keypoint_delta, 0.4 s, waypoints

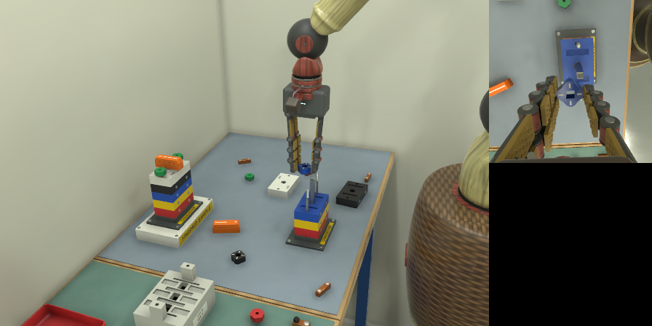R 113 508 1000, -1 100 0, 91 1 -40, 31. Camera 705, -2 45 89, 100 5 0

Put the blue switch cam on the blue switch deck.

R516517506511500496495499504
